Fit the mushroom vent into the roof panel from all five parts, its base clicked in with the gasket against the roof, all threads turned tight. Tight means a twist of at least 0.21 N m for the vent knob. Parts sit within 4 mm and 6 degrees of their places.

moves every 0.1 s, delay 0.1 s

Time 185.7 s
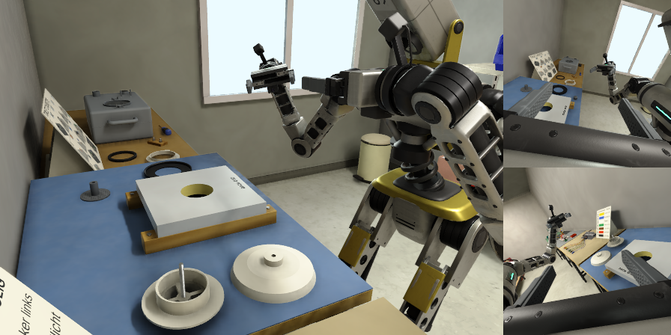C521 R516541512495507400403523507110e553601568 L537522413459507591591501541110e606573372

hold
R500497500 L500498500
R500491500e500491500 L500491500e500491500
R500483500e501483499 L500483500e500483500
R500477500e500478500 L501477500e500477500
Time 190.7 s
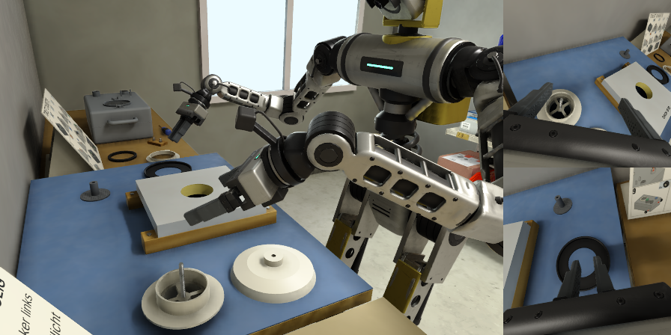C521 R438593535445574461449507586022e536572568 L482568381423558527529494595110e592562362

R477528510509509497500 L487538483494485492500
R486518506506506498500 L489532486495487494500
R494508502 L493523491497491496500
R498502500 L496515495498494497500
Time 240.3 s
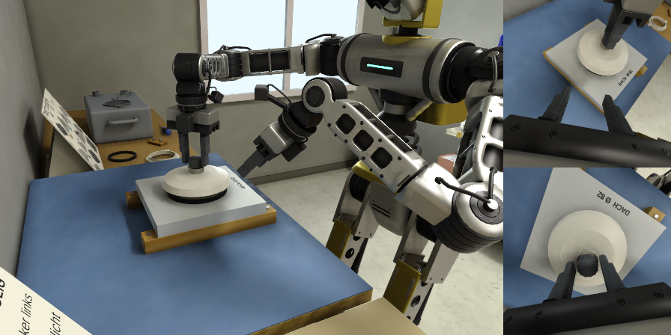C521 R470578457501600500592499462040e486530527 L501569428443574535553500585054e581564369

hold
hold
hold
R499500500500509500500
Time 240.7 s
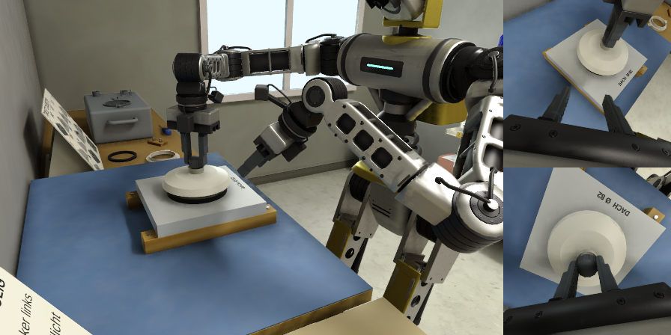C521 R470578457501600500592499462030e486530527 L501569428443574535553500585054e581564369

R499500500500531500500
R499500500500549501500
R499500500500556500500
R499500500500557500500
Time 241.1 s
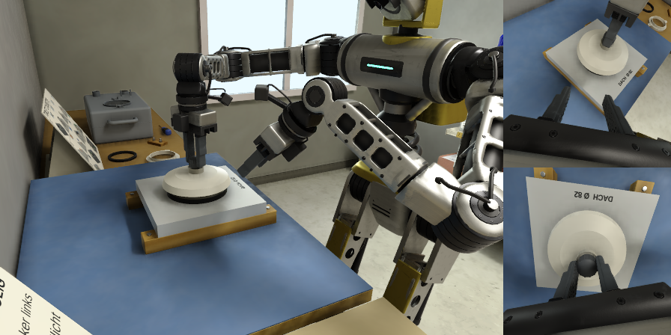C521 R470578457501600500545499411030e486530527 L501569428443574535553500585054e581564369

R499500500500557501500
R499500501501557500500
R499500501501557500500
R499500501501557500500
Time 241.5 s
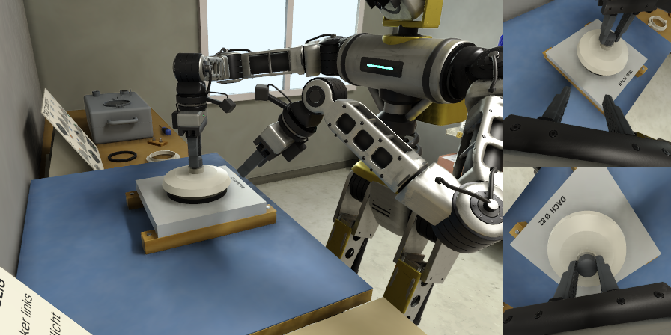C521 R470578457501600499474500403030e486532527 L501569428443574535553500585054e581564369

R499500501501557500500e500499500
R499500501501557500500
R499500501501557500500
R499500501501557500500
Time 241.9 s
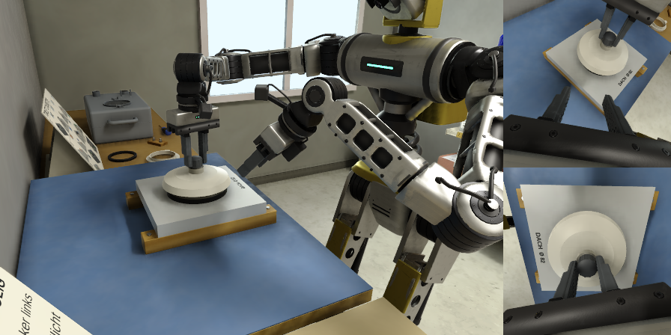C521 R470578457500600499411500455030e486532527 L501569428443574535553500585054e581564369

R499500502501557499500
R499500502501557499500
R499500502501557499500
R500500502501557499500
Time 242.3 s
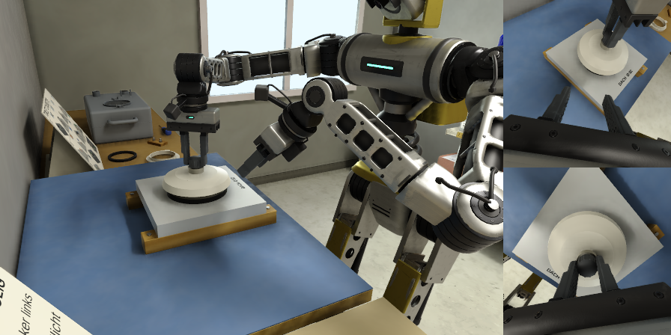C521 R470578457500600499407500536030e486533527 L501569428443574535553500585054e581564369

R500500501501557499500
R500500501500557499500
R500500501500557499500
R500500501500556499500
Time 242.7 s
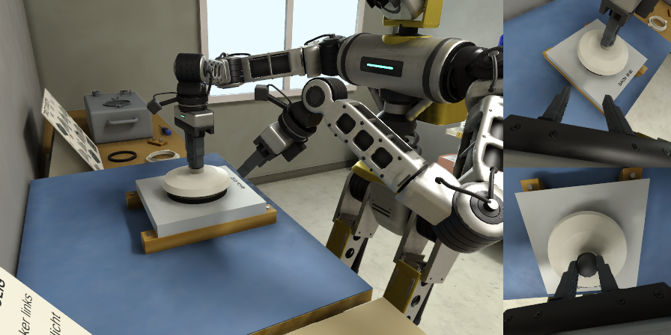C521 R470578457500600500465500593030e487535526 L501569428443574535553500585054e581564369

R500500501500556499500
R500500501500556499500
R500500501500557499500
R500500501500557500500
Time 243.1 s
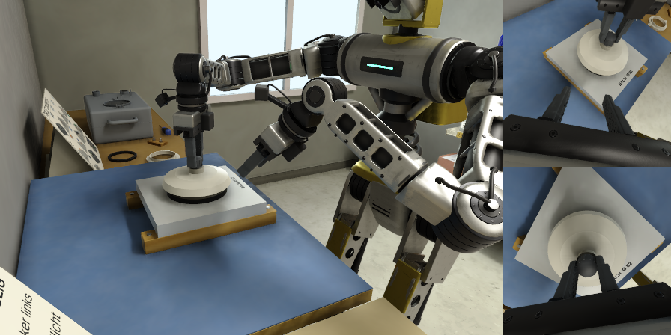C521 R470578457500600500545500589030e487537526 L501569428443574535553500585054e581564369

R500500501500556500500
R500500500500556500500
R500500500500557500500e500501500
R500500500500548500500
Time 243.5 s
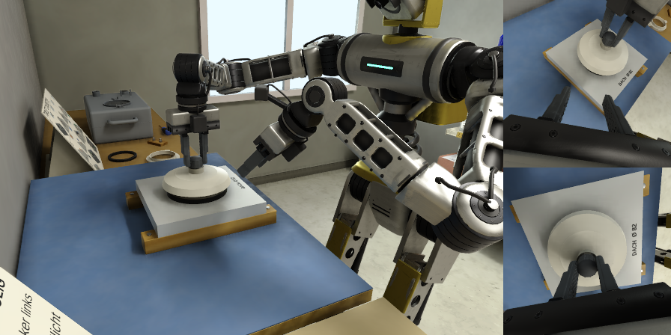C521 R470578457501600500599499517030e487538525 L501569428443574535553500585054e581564369

R500500500500526500500
R499500500500508500500
hold
hold
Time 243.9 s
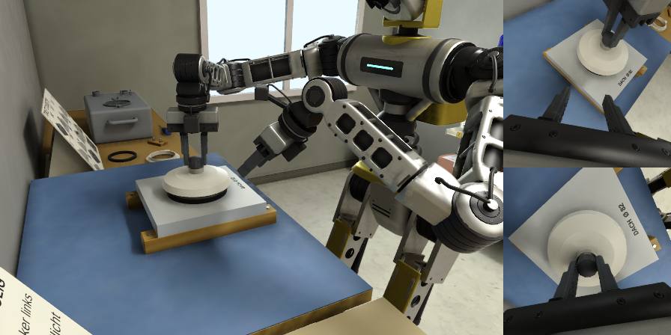C521 R470578457501600500600499503030e487539525 L501569428443574535553500585054e581564369

R499500500500500500510
hold
hold
hold
R501500500500491500500
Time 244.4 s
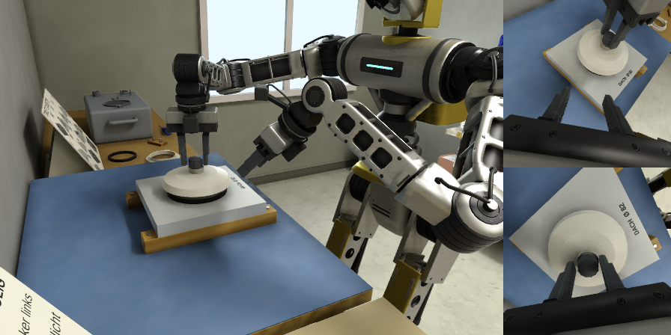C521 R470578457501600500600499503040e487539525 L501569428443574535553500585054e581564369

R501500500500470500500
R500500500500452500500
R500500500500444500500
R500500500500443500500
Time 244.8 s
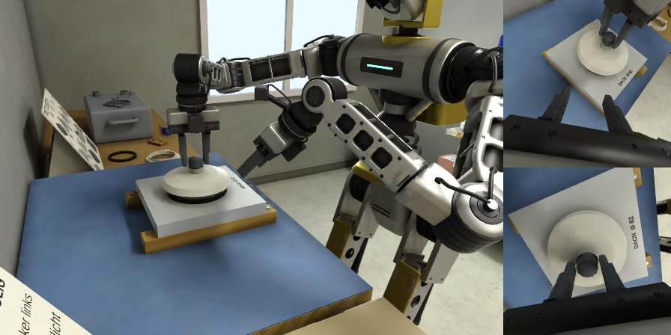C521 R470578457500600500587500550040e487537526 L501569428443574535553500585054e581564369

R500500500499444500500
R500500500499444500500
R500500500500443500500
R500500500500443500500
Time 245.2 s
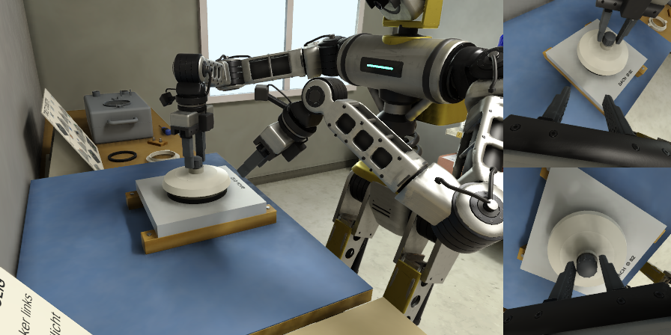C521 R470578457500600500521500598040e487535526 L501569428443574535553500585054e581564369

R500500500500444500500
R500500500500444500500
R500499500500443500500
R500500500500443500500
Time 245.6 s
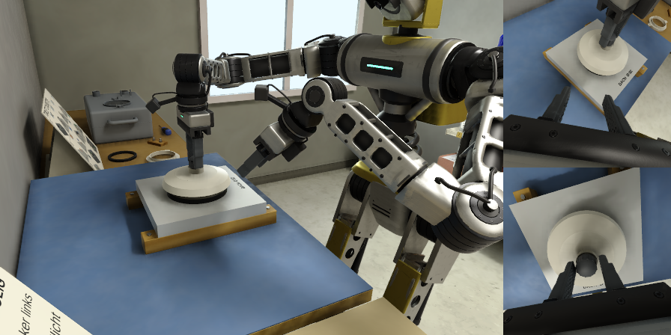C521 R470578457500600500433500574040e486534526 L501569428443574535553500585054e581564369

R500500500499444500500
R500500500499444500500
R500500500500444500500
R500500500500443500500
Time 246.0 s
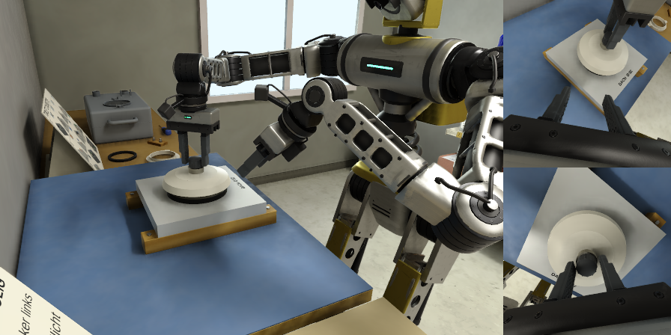C521 R470578457500600500401500510040e486533527 L501569428443574535553500585054e581564369

R500500500500443500500
R500500500500444500500
R500500500500444500500
R500500500500444500500
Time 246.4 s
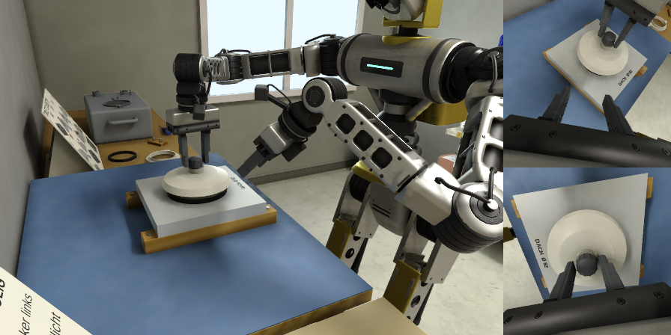C521 R470578457500600500426500433040e486532527 L501569428443574535553500585054e581564369

R500500500500443500500
R500500500500443500500
R500500500500444500500
R500500500500444499500
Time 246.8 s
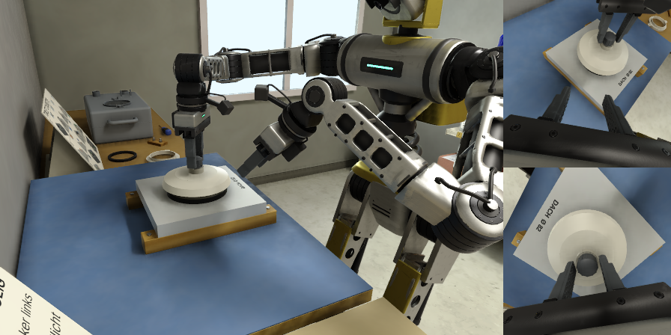C521 R470578457500600500500500400040e486531527 L501569428443574535553500585054e581564369

R500500500500443499500
R500500500500443500500
R500500500499444500500
R500500500499453500500
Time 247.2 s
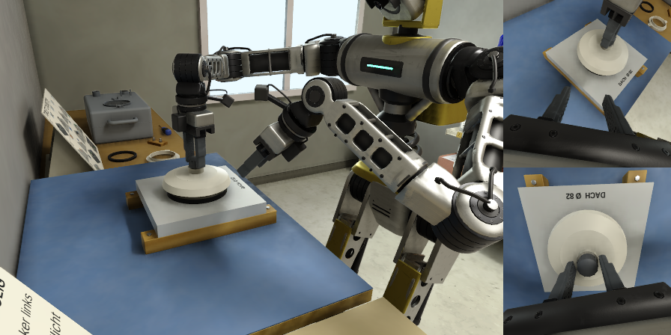C521 R470578457501600500581499441040e486530527 L501569428443574535553500585054e581564369

R500500500500474500500
hold
R500500500500499500500
R500500500500500500487
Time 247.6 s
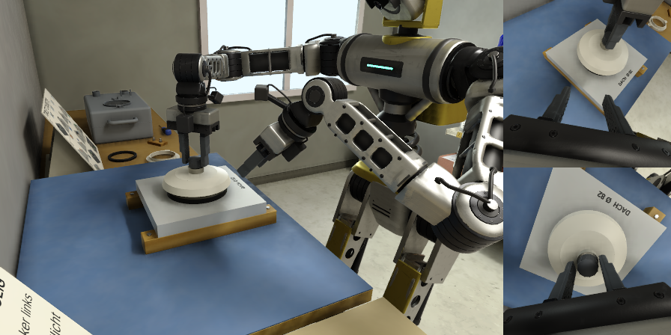C521 R470578457501600500592499461040e486530527 L501569428443574535553500585054e581564369

hold
hold
hold
R499500500500509501500
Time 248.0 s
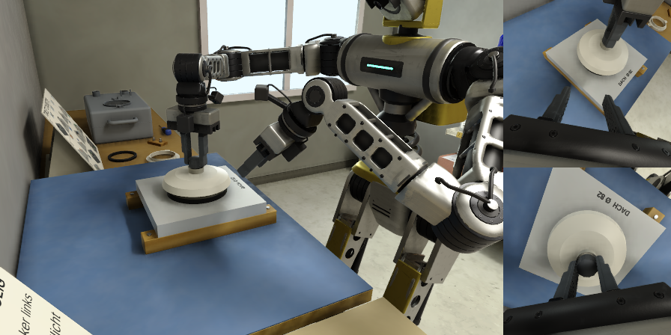C521 R470578457501600500592499462030e486530527 L501569428443574535553500585054e581564369

R499500500500530501500
R499500500500548500500
R499500500501555500500
R499500500501557500500
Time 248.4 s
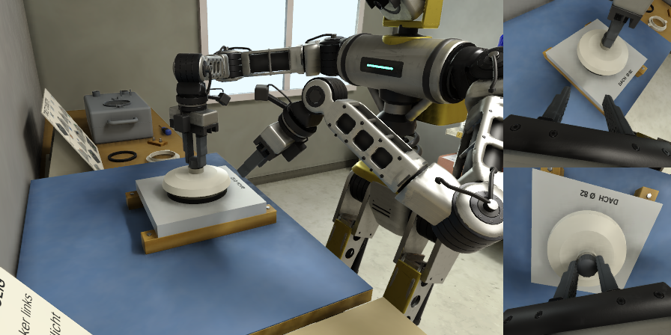C521 R470578457501600500555499416030e486531527 L501569428443574535553500585054e581564369

R499500500501557500500
R499500501501557500500
R499500501501557500500
R499500501501557500500
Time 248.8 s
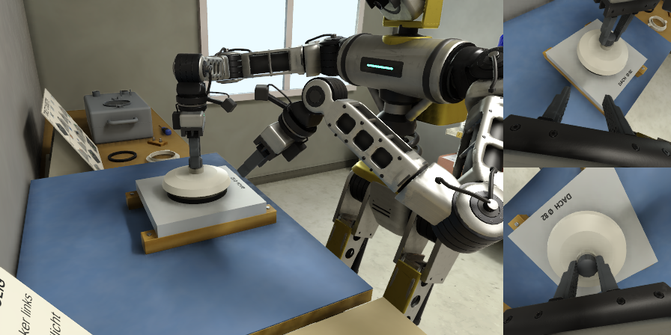C521 R470578457501600499485499401030e486532527 L501569428443574535553500585054e581564369

R499500501501557500500e500499500
R499500501501557500500
R499500501501557500500
R499500501501557499500
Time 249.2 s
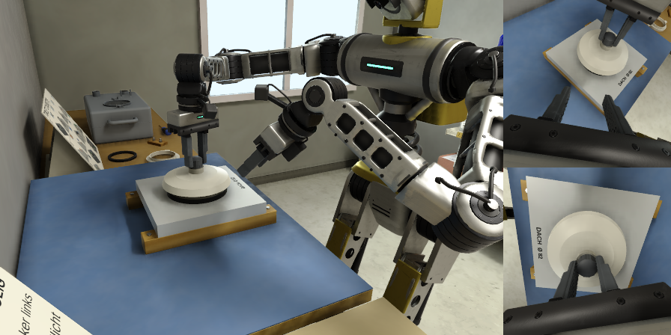C521 R470578457500600499416499445030e486532527 L501569428443574535553500585054e581564369

R499500502501557499500
R499500502501557499500
R499500502501557499500
R500500502501557499500
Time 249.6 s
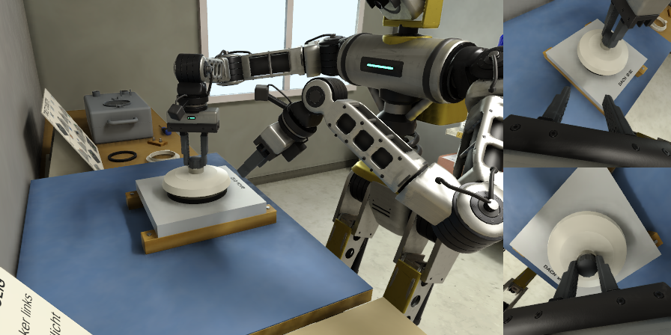C521 R470578457500600499403500525030e486533527 L501569428443574535553500585054e581564369

R500500502501557499500
R500500501500557499500
R500500501500557499500
R500500501500557499500
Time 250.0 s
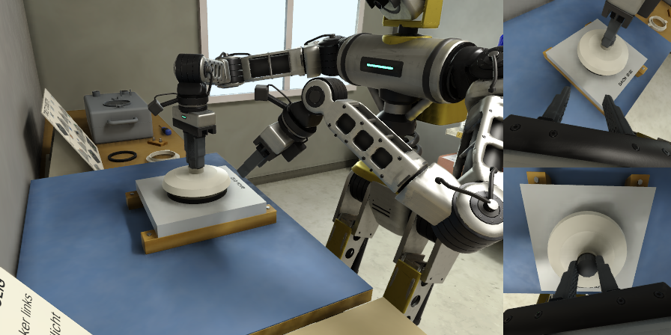C521 R470578457499600500454500589030e487535526 L501569428443574535553500585054e581564369

R500500501500557499500
R500500501500556499500
R500500501500556499500
R500500501500557499500
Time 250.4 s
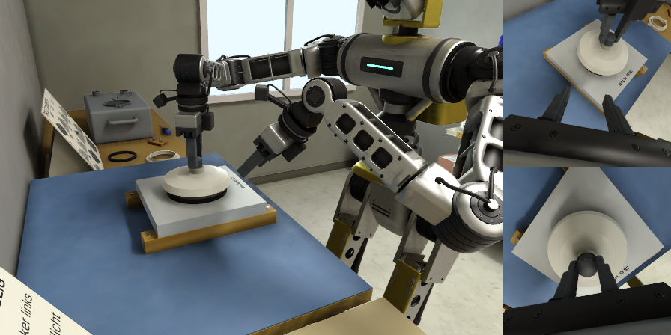C521 R470578457500600500545500589030e487537526 L501569428443574535553500585054e581564369

R500500500500557500500
R500500500500556500500e500500501
R500500500500556500500
R500500500500548500500
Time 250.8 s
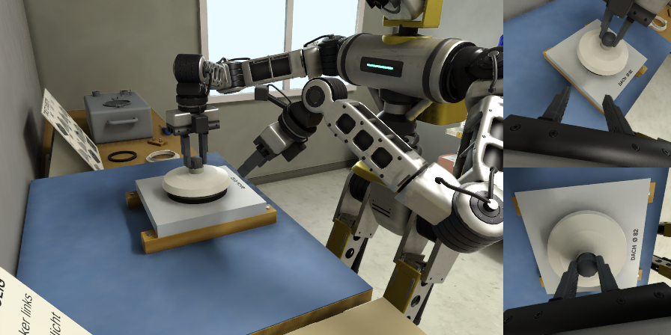C521 R470578457500600500593500536030e487538525 L501569428443574535553500585054e581564369

R500500500500527500500
hold
hold
R499500500500500500511
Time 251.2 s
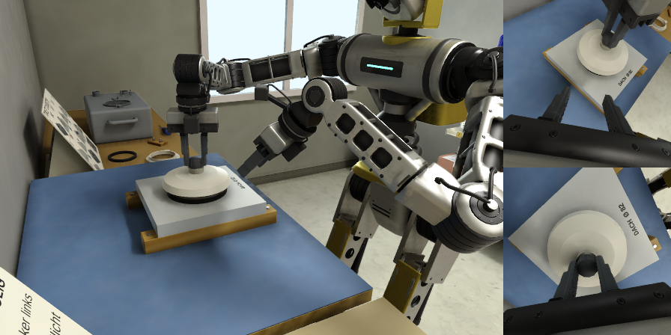C521 R470578457501600500600499503030e487538525 L501569428443574535553500585054e581564369

hold
hold
hold
R501500500500498500500
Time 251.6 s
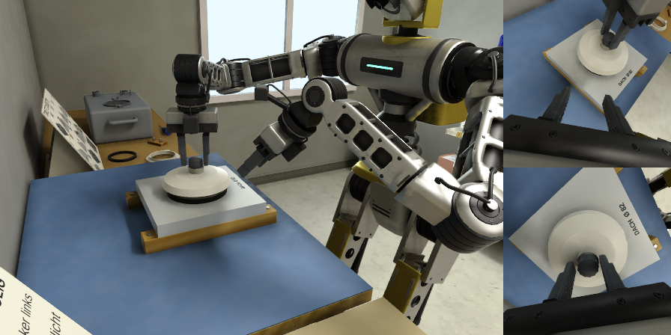C521 R470578457501600500600499503041e487538525 L501569428443574535553500585054e581564369

R501500500500481500500
R500500500500460500500
R500500500499448500500
R500500500499445500500
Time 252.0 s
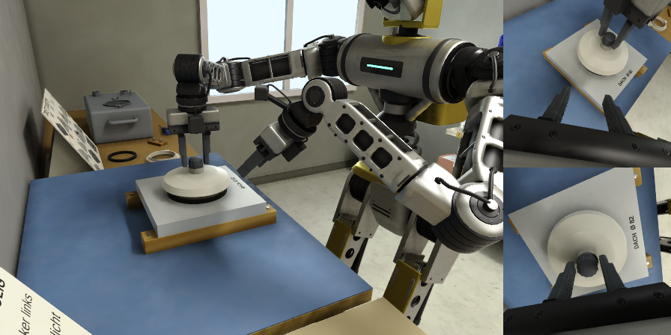C521 R470578457500600500587500549041e487537526 L501569428443574535553500585054e581564369

R500500500500444500500
R500500500500444500500
R500500500500444500500
R500500500500444500500
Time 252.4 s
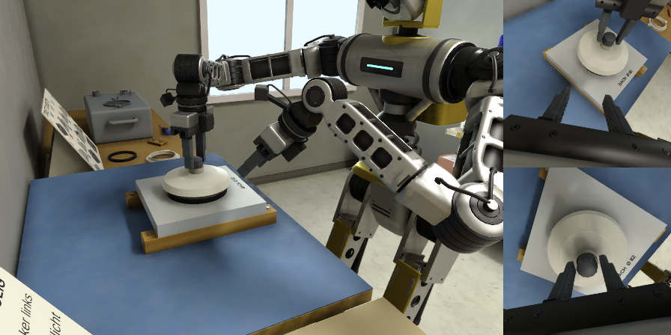C521 R470578457500600500522500597041e487536526 L501569428443574535553500585054e581564369

R500500500500444500500
R500500500500444500500
R500500500500445500500
R500500500499445500500
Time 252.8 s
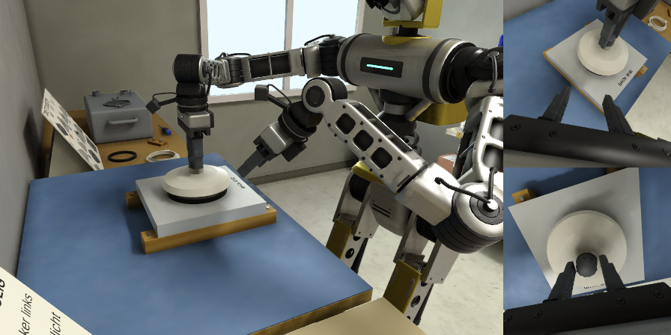C521 R470578457500600500443500582041e486534526 L501569428443574535553500585054e581564369

R500500500499444500500
R500500500500444500500
R500500500500444500500
R500500500500445500500
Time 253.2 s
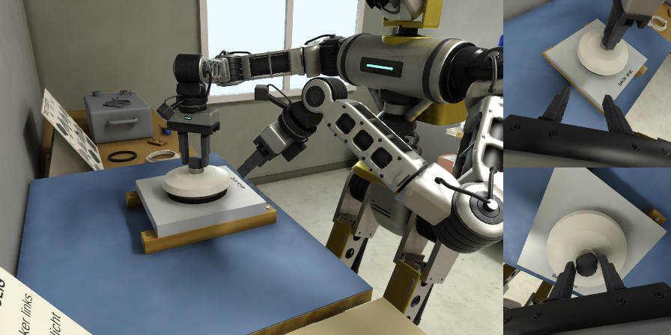C521 R470578457500600500401500514041e486533527 L501569428443574535553500585054e581564369

R500499501500445500500
R500499500500444500500
R500500500500444500500
R500501500500444500500
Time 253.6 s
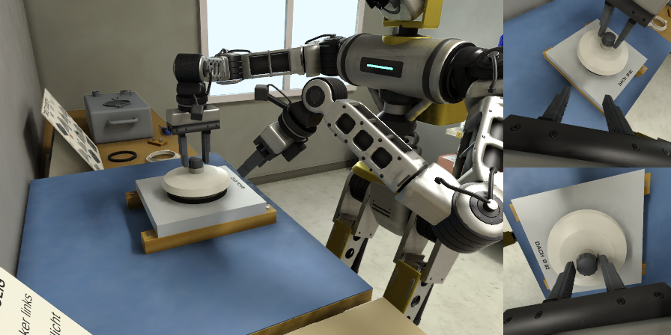C521 R470578457500600500422500437041e486532527 L501569428443574535553500585054e581564369

R500500500500444500500
R500500500500445499500
R500500500500445499500
R500500500499444500500
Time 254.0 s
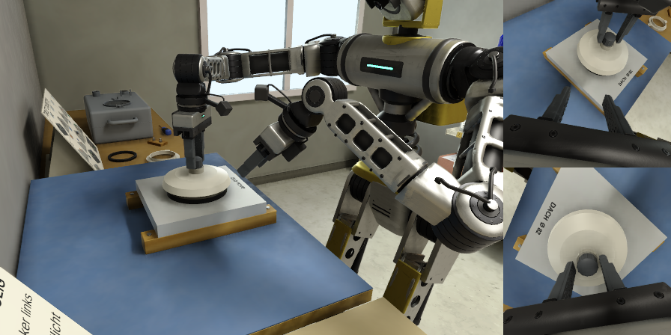C521 R470578457501600500504500400041e486531527 L501569428443574535553500585054e581564369

R500500500499444500500
R500500500500444500500
R500500499500444500500
R500500500500446500500
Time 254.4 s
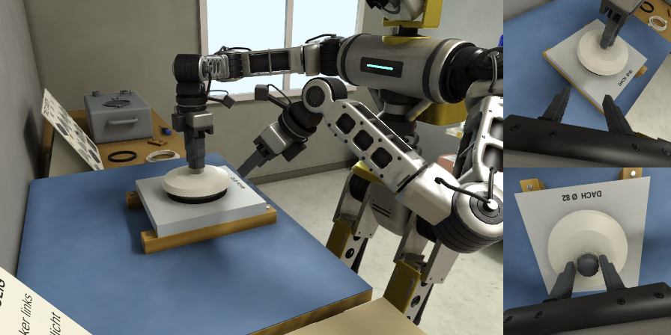C521 R470578457501600500569499428041e486530527 L501569428443574535553500585054e581564369

R500500500500463500500
R500500500500485500500
hold
R500500500500500500486
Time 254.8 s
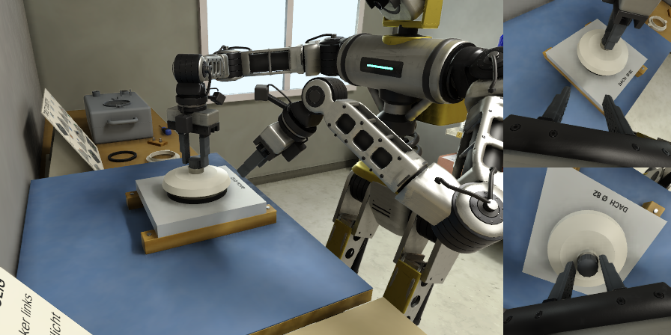C521 R470578457501600500589499455041e486530527 L501569428443574535553500585054e581564369

hold
hold
hold
R499500500500523500500
R499500500500546500500
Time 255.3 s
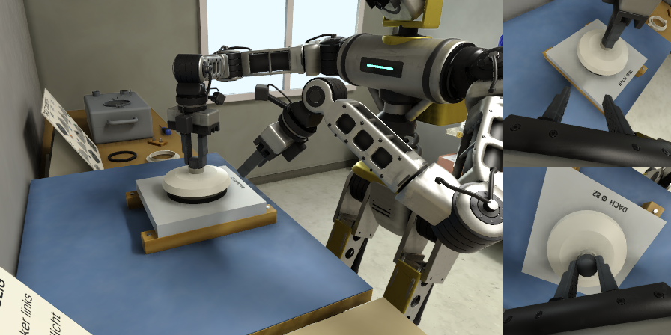C521 R470578457501600500587499452029e486530527 L501569428443574535553500585054e581564369

R499500500500556501500
R499500501501557500500
R499500501501557500500
R500500500500493500500
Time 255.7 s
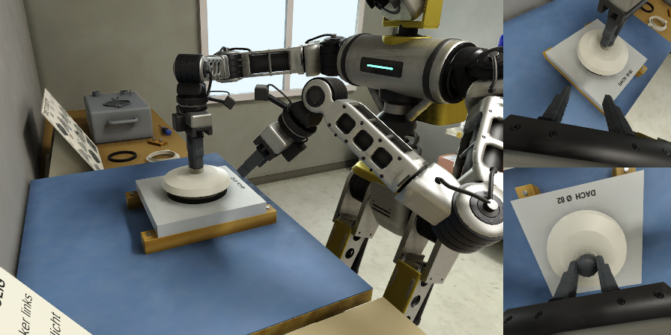C521 R470578457501600500527500404030e486531527 L501569428443574535553500585054e581564369

hold
hold
hold
hold
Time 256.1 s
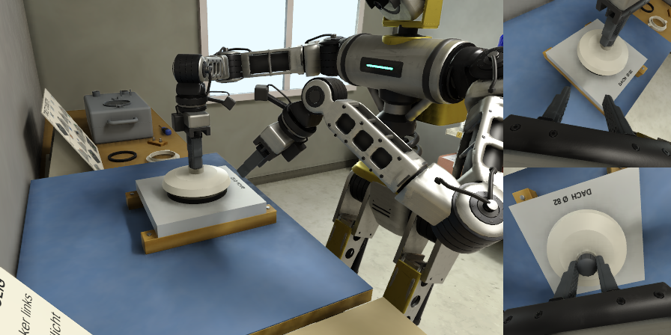C521 R470578457500600500539500408029e486531527 L501569428443574535553500585054e581564369

R501500500500508500494
R501500500500518500500
R501500500500515500500
R501500500500507500500
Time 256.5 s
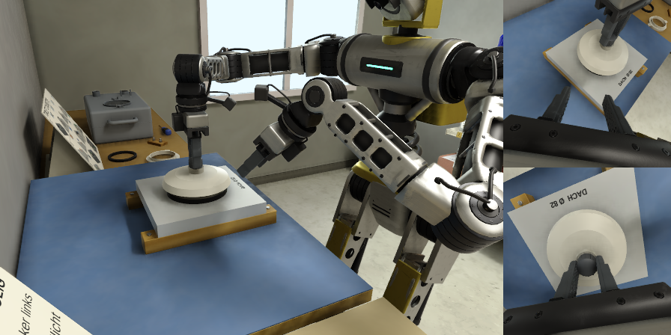C521 R470578457500600500527500404029e486531527 L501569428443574535553500585054e581564369

hold
hold
hold
hold
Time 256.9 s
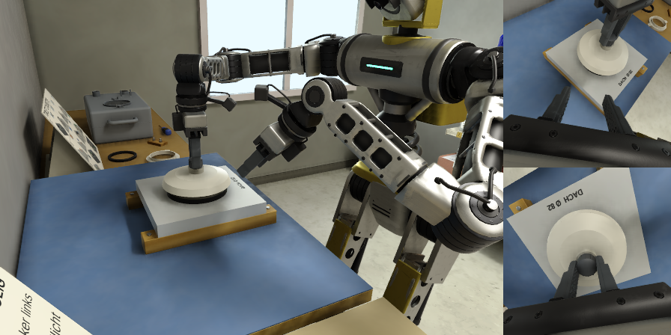C521 R470578457500600500525500403029e486531527 L501569428443574535553500585054e581564369

R501500500500503500514
hold
hold
hold
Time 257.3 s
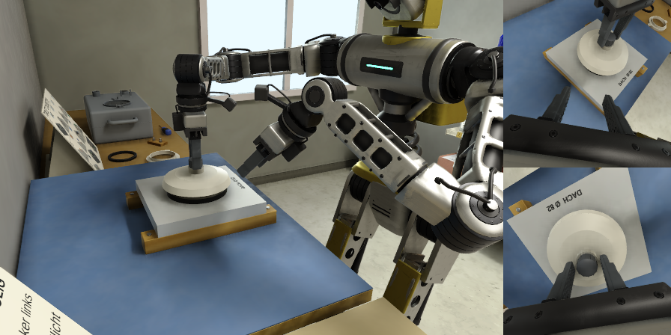C521 R470578457500600500523500403043e486531527 L501569428443574535553500585054e581564369

R500497500500500500527
R500491500
R498481503
R496471508
